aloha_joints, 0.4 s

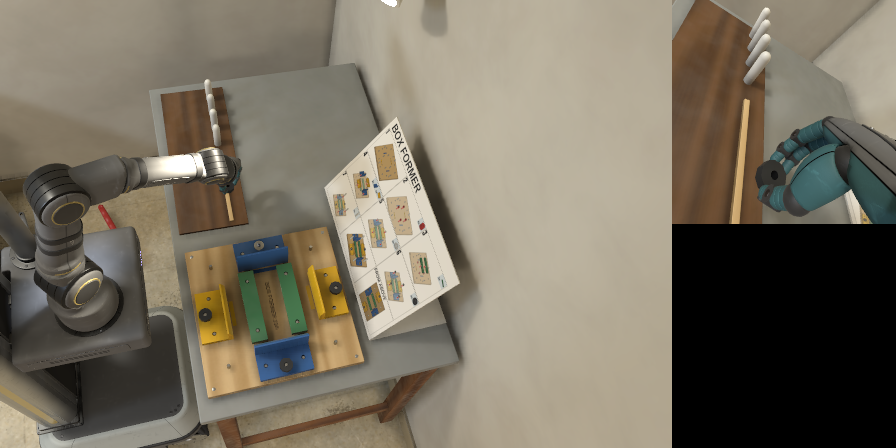R joints -39 6 -17 116 29 36 -51, 413 204 95, -8 -10 -99, 60 79 -13, 22, tips 13 21 104, 21 56 106, 6 55 106. Torso joints 432. Base. Camera 354 -593 1375, 20 44 -88, 97 -24 9
[-0.675, 0.100, -0.294, 2.029, 0.506, 0.623, -0.888, 0.27, 0.013, 0.021, 0.104, 0.021, 0.056, 0.106, 0.006, 0.055, 0.106, 0.432, 0.000, 0.000, 0.000]

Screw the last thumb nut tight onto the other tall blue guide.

[-0.436, 0.262, -0.295, 1.811, 0.677, 1.089, -1.731, 0.09, 0.014, 0.028, 0.103, 0.019, 0.051, 0.104, 0.005, 0.051, 0.104, 0.432, 0.000, 0.000, 0.000]
